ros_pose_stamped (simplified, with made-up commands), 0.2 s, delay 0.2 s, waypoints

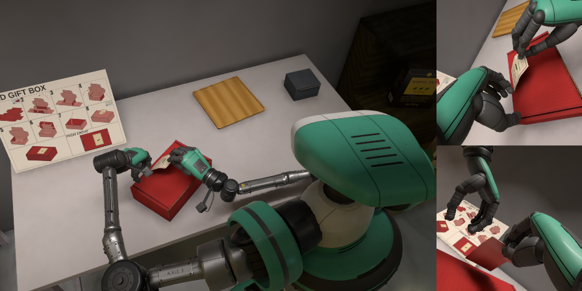R 506 224 172, 80 35 -49, 45 21 87, 0, tips 15 42 123, 22 52 125, 4 53 125, -12 48 120, -27 50 109. L 510 329 166, -1 0 -100, -65 76 0, 36, tips 15 -21 124, 21 -72 125, 4 -73 125, -12 -73 122, -28 -75 109. Base. Camera -194 465 1174, 53 -32 -78, -50 -87 1
right_pose: {position: {x: 0.5059, y: 0.2235, z: 0.1722}, orientation: {x: 0.469, y: 0.725, z: 0.421, w: 0.278}}
right_gripper: {position: 0.0000}
right_thumb: {thumb_x: 0.0153, thumb_y: 0.0419, thumb_z: 0.1235}
right_index: {index_x: 0.0216, index_y: 0.0521, index_z: 0.1247}
right_middle: {middle_x: 0.0045, middle_y: 0.0527, middle_z: 0.1245}
right_ring: {ring_x: -0.0118, ring_y: 0.0484, ring_z: 0.1203}
right_little: {little_x: -0.0271, little_y: 0.0502, little_z: 0.1093}
left_pose: {position: {x: 0.5103, y: 0.3295, z: 0.1658}, orientation: {x: 0.348, y: -0.938, z: -0.002, w: 0.002}}
left_gripper: {position: 0.0360}
left_thumb: {thumb_x: 0.0149, thumb_y: -0.0213, thumb_z: 0.1242}
left_index: {index_x: 0.0207, index_y: -0.0721, index_z: 0.1250}
left_middle: {middle_x: 0.0038, middle_y: -0.0726, middle_z: 0.1254}
left_ring: {ring_x: -0.0123, ring_y: -0.0733, ring_z: 0.1220}
left_little: {little_x: -0.0276, little_y: -0.0753, little_z: 0.1090}
base: {forward: 0.0000, left: 0.0000, turn_left: 0.000}

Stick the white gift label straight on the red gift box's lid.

right_pose: {position: {x: 0.4923, y: 0.2077, z: 0.1438}, orientation: {x: 0.469, y: 0.725, z: 0.421, w: 0.277}}
right_gripper: {position: 0.0001}
right_thumb: {thumb_x: 0.0172, thumb_y: 0.0561, thumb_z: 0.1181}
right_index: {index_x: 0.0203, index_y: 0.0419, index_z: 0.1204}
right_middle: {middle_x: 0.0048, middle_y: 0.0470, middle_z: 0.1215}
right_ring: {ring_x: -0.0118, ring_y: 0.0485, ring_z: 0.1203}
right_little: {little_x: -0.0272, little_y: 0.0502, little_z: 0.1093}
left_pose: {position: {x: 0.5099, y: 0.3299, z: 0.1662}, orientation: {x: 0.349, y: -0.937, z: 0.000, w: 0.003}}
left_gripper: {position: 0.0357}
left_thumb: {thumb_x: 0.0150, thumb_y: -0.0210, thumb_z: 0.1242}
left_index: {index_x: 0.0207, index_y: -0.0714, index_z: 0.1250}
left_middle: {middle_x: 0.0037, middle_y: -0.0728, middle_z: 0.1254}
left_ring: {ring_x: -0.0123, ring_y: -0.0732, ring_z: 0.1220}
left_little: {little_x: -0.0276, little_y: -0.0752, little_z: 0.1090}
base: {forward: -0.0004, left: 0.0000, turn_left: -0.001}
